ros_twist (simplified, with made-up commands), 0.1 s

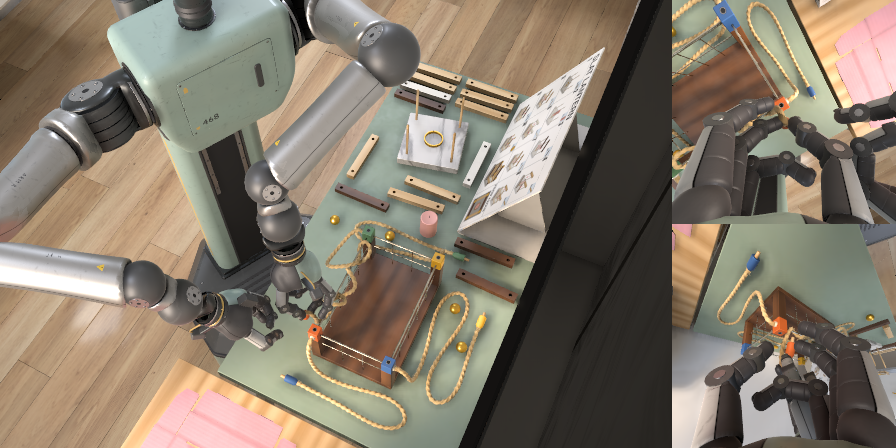R 486 -160 186, 15 55 -82, -96 26 0, 23, tips 0 -21 145, 23 24 147, 0 19 147, -23 -21 97. L 499 -90 189, 29 -5 -96, -10 -99 3, 3, tips 0 13 146, 23 -20 147, 0 -8 146, -23 22 98. Base. Camera 1058 -305 1442, -46 25 -85, 55 83 -6

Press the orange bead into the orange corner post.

right_twist: {linear: {x: 0.000, y: 0.000, z: 0.000}, angular: {x: 0.00, y: 0.00, z: 0.00}}
right_gripper: {position: 0.023}
right_thumb: {thumb_x: 0.000, thumb_y: 0.000, thumb_z: 0.000}
right_index: {index_x: 0.000, index_y: 0.000, index_z: 0.000}
right_middle: {middle_x: 0.000, middle_y: 0.000, middle_z: 0.000}
right_ring: {ring_x: 0.000, ring_y: 0.000, ring_z: 0.000}
left_twist: {linear: {x: 0.004, y: 0.004, z: -0.001}, angular: {x: 0.00, y: 0.00, z: 0.00}}
left_gripper: {position: 0.000}
left_thumb: {thumb_x: 0.000, thumb_y: 0.000, thumb_z: 0.000}
left_index: {index_x: 0.000, index_y: 0.000, index_z: 0.000}
left_middle: {middle_x: 0.000, middle_y: 0.000, middle_z: 0.000}
left_ring: {ring_x: 0.000, ring_y: 0.000, ring_z: 0.000}
cmd_vel: {linear: {x: 0.000, y: 0.000}, angular: {z: 0.00}}
